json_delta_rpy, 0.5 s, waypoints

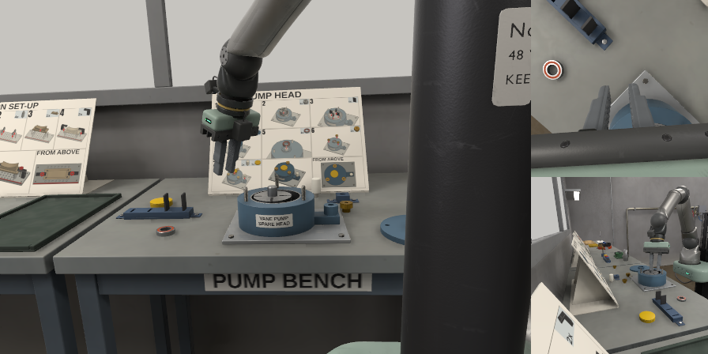R 534 377 117, 20 24 -95, 75 -67 -1, 21. Camera -237 225 272, 97 9 -22, 8 -100 -4

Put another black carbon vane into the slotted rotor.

{"arm": {"position": {"x": 30.8, "y": 119.1, "z": -12.3}, "rotation": {"roll": 2.9, "pitch": -4.6, "yaw": -40.3}}}
